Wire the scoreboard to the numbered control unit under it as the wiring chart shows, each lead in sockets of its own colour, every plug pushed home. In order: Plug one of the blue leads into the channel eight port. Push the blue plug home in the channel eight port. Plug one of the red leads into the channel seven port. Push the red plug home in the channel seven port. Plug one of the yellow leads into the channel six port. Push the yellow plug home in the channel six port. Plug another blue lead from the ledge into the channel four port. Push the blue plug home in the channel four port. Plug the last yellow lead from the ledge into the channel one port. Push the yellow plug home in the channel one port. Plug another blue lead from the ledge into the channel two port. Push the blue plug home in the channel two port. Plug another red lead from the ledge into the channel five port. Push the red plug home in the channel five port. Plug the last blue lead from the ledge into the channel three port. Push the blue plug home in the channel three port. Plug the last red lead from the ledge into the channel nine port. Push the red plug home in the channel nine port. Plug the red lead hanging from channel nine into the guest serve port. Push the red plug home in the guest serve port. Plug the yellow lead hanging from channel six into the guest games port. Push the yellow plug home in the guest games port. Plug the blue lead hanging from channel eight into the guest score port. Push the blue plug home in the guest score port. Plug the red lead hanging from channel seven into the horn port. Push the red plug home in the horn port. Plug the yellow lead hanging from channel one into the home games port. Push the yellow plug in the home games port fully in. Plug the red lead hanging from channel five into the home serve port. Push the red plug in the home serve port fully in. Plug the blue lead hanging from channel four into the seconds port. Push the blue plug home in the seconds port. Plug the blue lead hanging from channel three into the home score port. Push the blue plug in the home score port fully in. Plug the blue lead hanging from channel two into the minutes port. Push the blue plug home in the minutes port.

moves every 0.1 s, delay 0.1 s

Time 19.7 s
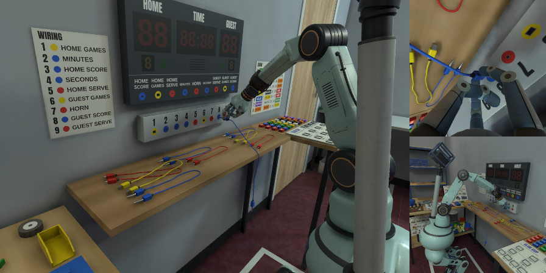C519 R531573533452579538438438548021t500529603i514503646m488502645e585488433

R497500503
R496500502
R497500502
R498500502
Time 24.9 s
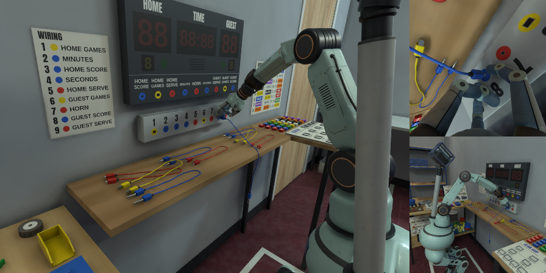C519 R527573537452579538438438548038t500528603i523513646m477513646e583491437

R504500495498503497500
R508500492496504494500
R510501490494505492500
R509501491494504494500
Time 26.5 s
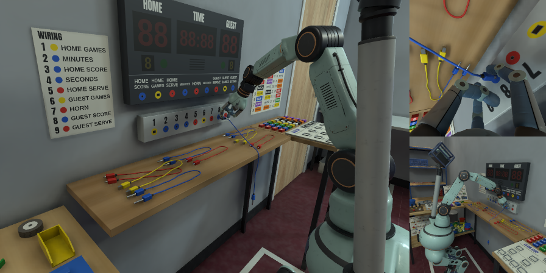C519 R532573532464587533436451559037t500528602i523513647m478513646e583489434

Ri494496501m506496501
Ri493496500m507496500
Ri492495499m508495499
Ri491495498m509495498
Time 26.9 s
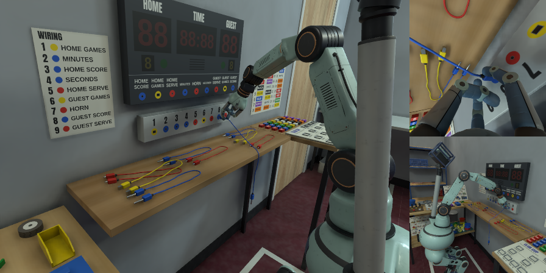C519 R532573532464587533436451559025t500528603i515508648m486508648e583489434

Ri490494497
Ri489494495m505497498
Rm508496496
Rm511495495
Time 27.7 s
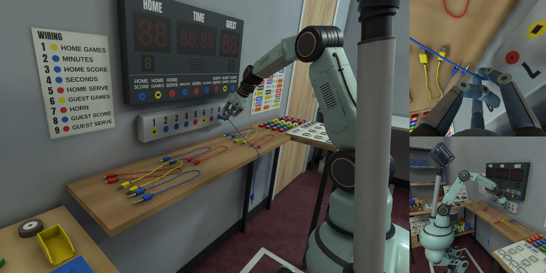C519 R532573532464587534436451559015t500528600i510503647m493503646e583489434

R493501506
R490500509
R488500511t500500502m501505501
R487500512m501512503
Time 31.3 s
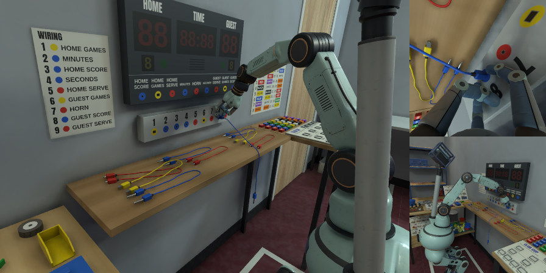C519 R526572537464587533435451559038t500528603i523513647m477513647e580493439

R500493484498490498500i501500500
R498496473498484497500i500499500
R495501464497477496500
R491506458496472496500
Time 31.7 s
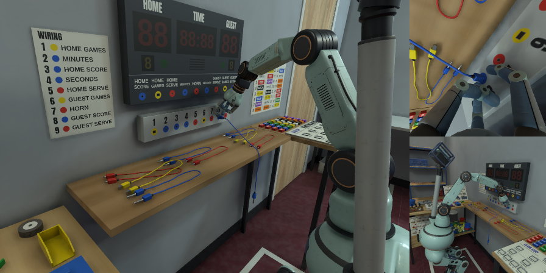C519 R525570530462589527427454550038t500528603i523514647m477513647e582491436

R487510454496469497500
R484513452496467498500
R482513453496466499500
R481514453496466501500
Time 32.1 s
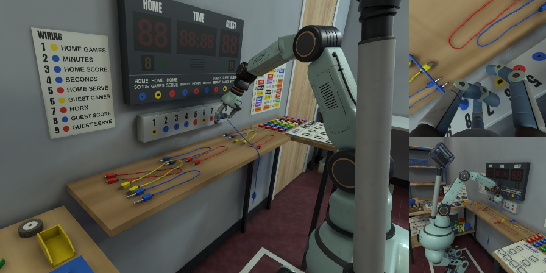C519 R520574511459591505410459515038t500528603i523513647m477513647e581489433

R480515455496466503500
R480516455496467505500
R479517455496468507500
R479518456496468508500
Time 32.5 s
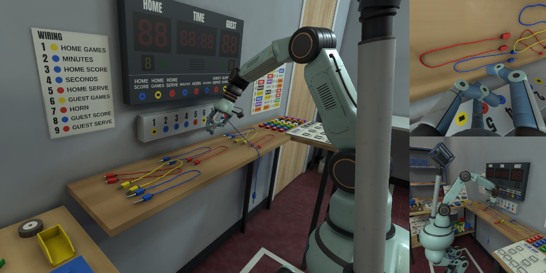C519 R511580490459589481415455472038t500528603i523513647m477513647e578491433

R481519459496469509500
R484521466496474509500
R488521473496480507500
R492518481497487505500
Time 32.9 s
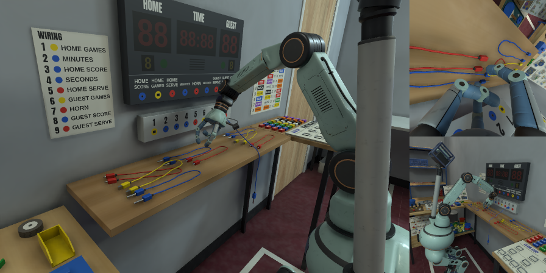C519 R503588472462583459441444442038t500528603i523513647m477513647e572495436

R496514491499494503500
R498509497500497502500
hold
R500500500
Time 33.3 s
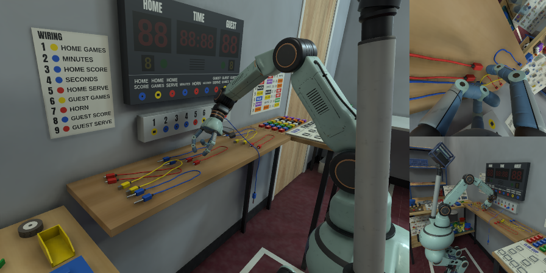C519 R500594467464580452452440436038t500528603i523513647m477513647e568498438

hold
hold
R498503498500501499500
R496508496500502499500
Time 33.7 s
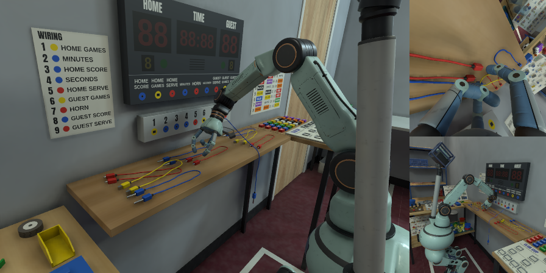C519 R500594467464580452452440436038t500528603i523513647m477513647e568498438

R495513495500503500500
R495517495500503500500
R497516496
R499512499501501500500
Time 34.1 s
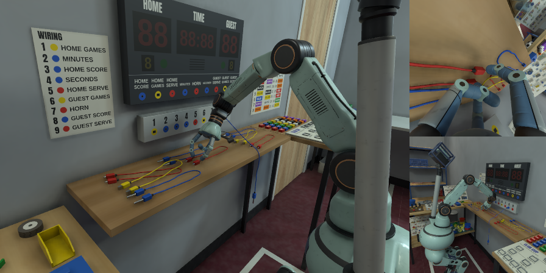C519 R498599465463580453450440438038t500528603i523513647m477513647e567499439

R500507500
hold
hold
Ri499499500m502500500
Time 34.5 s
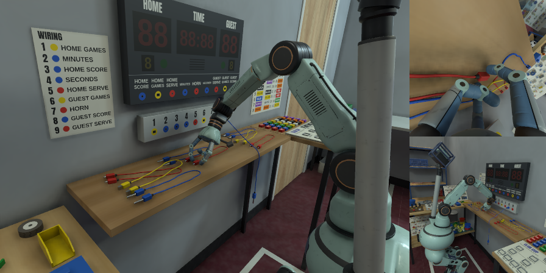C519 R498603465462581454449441438038t500528603i523513647m477513647e566500439

Ri493496501m507496501
Ri490495499m510495499
Ri490494498m510494498
Ri488493496m512493496
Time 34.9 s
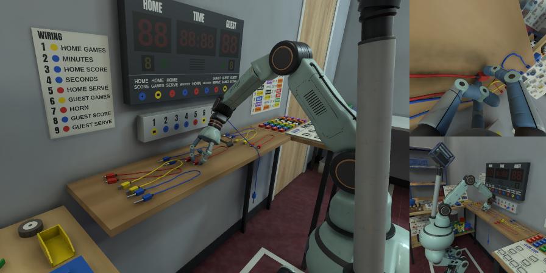C519 R498603465462581454449441438028t500528603i516509647m484509647e566500439

Ri489493495m511494495
Ri487493494m512494494
Ri488495494
Rm512497495
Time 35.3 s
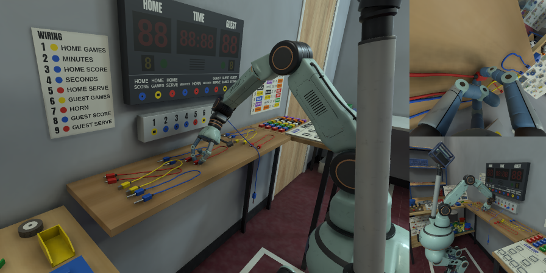C519 R498602464462581454449441438022t500528603i513506646m487505646e566500439

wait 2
Rt500500498
hold
R500500500
R500496500499501500500
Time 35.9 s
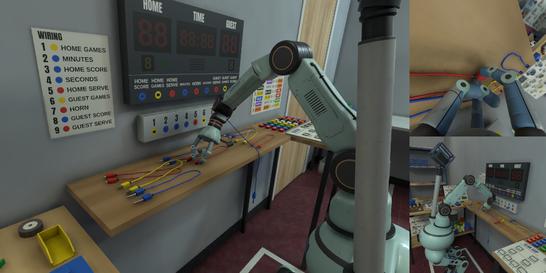C519 R498602464462580454449441438022t500528601i513505646m487505646e566500439

R499490500499502500500
R496481499499506501500
R492472498498511502500
R488462498497517504500
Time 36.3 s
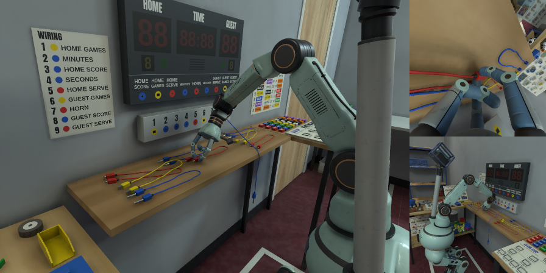C519 R497598464460580455447440441021t500528601i513504646m487504645e568498437

R485453499496521505500
R484446500496522506500
R485442501496522506500
R489438502497521506500
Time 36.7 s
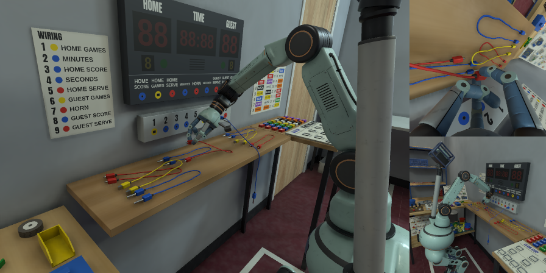C519 R491578465443574466437433461021t500528601i513504646m487504645e575489428

R493434504498519505500
R497433504498517505500
R499433504498515505500
R500431504499514504500
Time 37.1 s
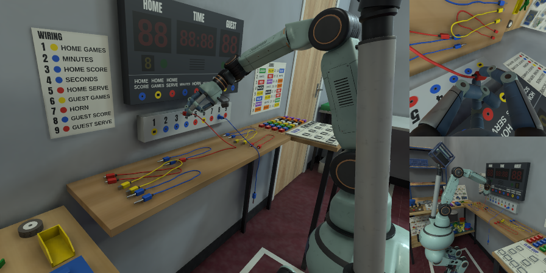C519 R487550466430569482434427483021t500528601i513504646m487504645e585481415

R500433503500513504500
R500433503500512504500
R500435503500512504500
R500440503500511503500
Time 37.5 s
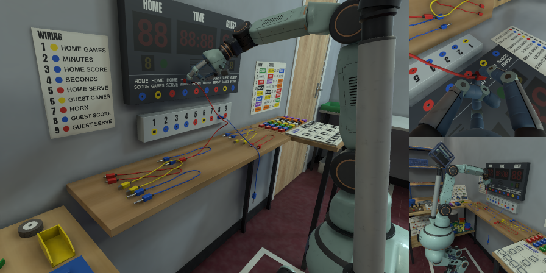C519 R487520468423564496436423496021t500528601i513504646m487504645e593478407

R500445502500509503500
R501453502500508503500
R501461502500507503500
R500466502500505502500
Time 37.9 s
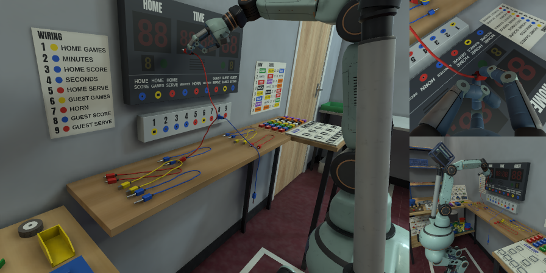C519 R487496470421561507439421505021t500528601i513504646m487504645e595477404

R500470501500504501500
R501472501500504501500
R503472499500505501500
R507476496500505499500
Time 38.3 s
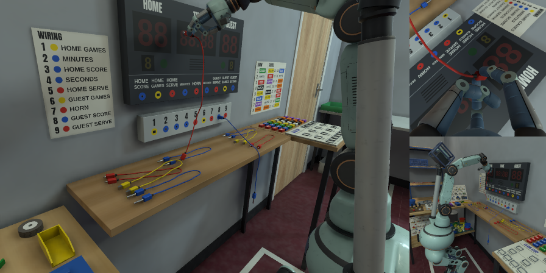C519 R487482470421560513441420510021t500528601i513504646m487504645e594478406

R511480494500504497500
R517485490499503494500
R522489488498503492500
R528491487498503491500
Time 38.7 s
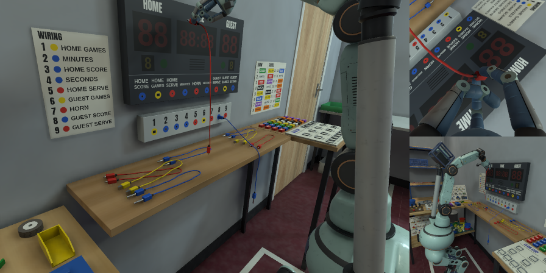C519 R492474468424563517438422514021t500528601i513504646m487504645e594478406

R531493488498503491500
R533494490497503490500
R535496493497503490500
R538497495497503489500
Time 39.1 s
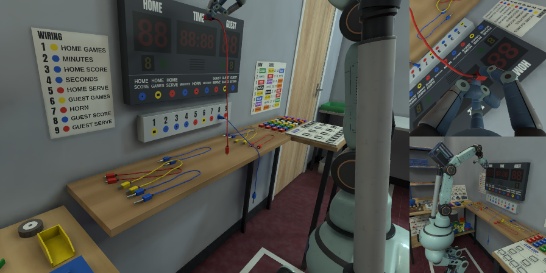C519 R505470462434573518430432519021t500528601i513504646m487504645e596477404

R539497496497503489500
R541498499497503489500
R542500502497503490500
R542502505497501490500
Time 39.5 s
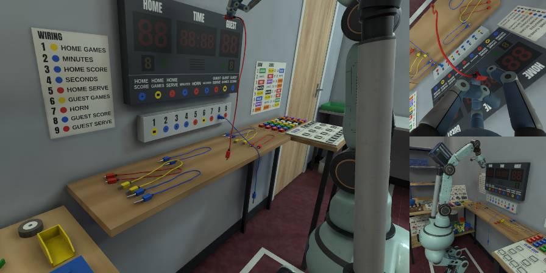C519 R522469460446583517421444525021t500528601i513504646m487504645e597477402

R541505508497498491500
R536511513498495492500
R532518516499492493500
R526527518499489495500
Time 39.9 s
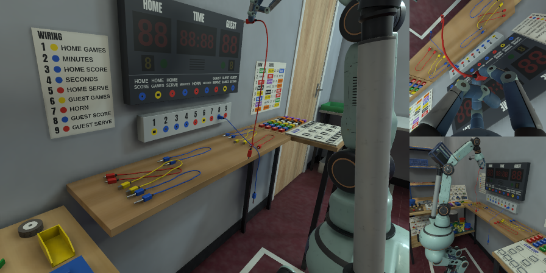C519 R540471463456589513415454525021t500528601i513504646m487504645e596477401

R522534518499486496500
R519541517499485496500
R516544516500485497500
R514545513500485497500
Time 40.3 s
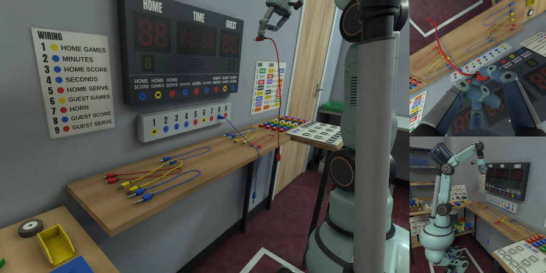C519 R550485471459591504409459509021t500528601i513504646m487504645e596477399

R513546510501485497500
R511545508501486497500
R510543506501486497500
R507539505500486497500
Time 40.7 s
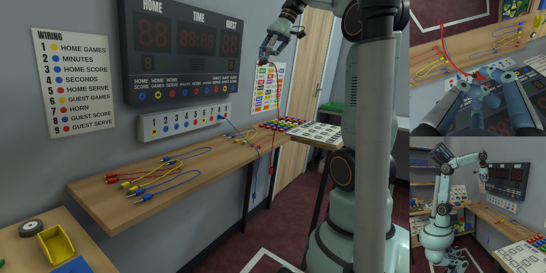C519 R556506475462592495408462488021t500528601i513504646m487504645e596477397

R505537505500488498500
R500536510
R496538515500501500500
R490541522500510503500
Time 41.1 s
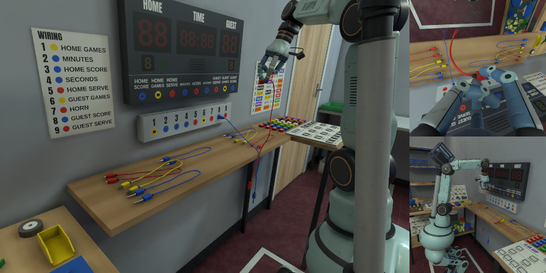C519 R558522477466593490411464474021t500528601i513504646m487504646e596477400

R485544527500519505500
R481545531500526506500
R479544532501530507500
R478542531502533508500
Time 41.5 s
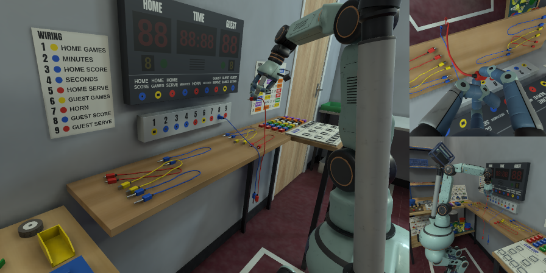C519 R552541489459591498409459496021t500528601i513504646m487504646e595478405

R476539528503534509500
R475535526504533508500
R473532525504530507500
R471528525503524506500
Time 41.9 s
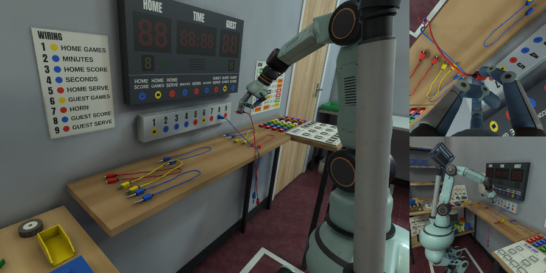C519 R542559502454586522422449536021t500528601i513504646m487504646e594478409

R469525526503518505500
R468520527502511503500
R469516526501505502500
R474511522501502501500
